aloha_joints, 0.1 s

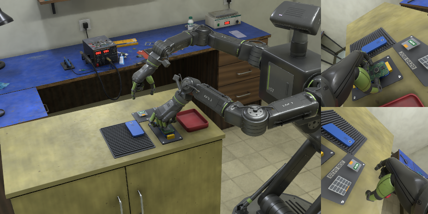R joints 107 62 -101 92 -102 62 -145, 573 -354 65, 1 0 -100, 100 -2 1, 48, tips 15 5 122, 15 92 126, 6 44 74, -10 40 66, -22 39 60. L joints 84 0 -79 73 49 -76 76, 572 -134 20, 0 -22 -97, -100 2 0, 24, tips 17 -20 107, 17 -73 108, 6 -45 63, -10 -43 56, -22 -42 51. Torso joints 355. Base. Camera 1102 1204 918, -32 -81 -49, -92 39 -5
[1.469, -0.005, -1.373, 1.269, 0.860, -1.323, 1.330, 0.25, 0.017, -0.020, 0.107, 0.017, -0.073, 0.108, 0.006, -0.045, 0.063, -0.010, -0.043, 0.056, -0.022, -0.042, 0.051, 1.867, 1.084, -1.759, 1.600, -1.785, 1.082, -2.539, 0.50, 0.015, 0.005, 0.122, 0.015, 0.092, 0.126, 0.006, 0.044, 0.074, -0.010, 0.040, 0.066, -0.022, 0.039, 0.060, 0.355, 0.000, 0.000, 0.000]

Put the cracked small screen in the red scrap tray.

[1.502, -0.003, -1.375, 1.270, 0.892, -1.329, 1.328, 0.09, 0.017, -0.025, 0.105, 0.018, -0.067, 0.106, 0.006, -0.045, 0.063, -0.010, -0.043, 0.056, -0.021, -0.042, 0.051, 1.867, 1.084, -1.759, 1.603, -1.787, 1.081, -2.536, 0.34, 0.016, 0.017, 0.107, 0.015, 0.080, 0.111, 0.006, 0.044, 0.074, -0.010, 0.040, 0.066, -0.021, 0.039, 0.060, 0.356, 0.000, 0.000, 0.000]
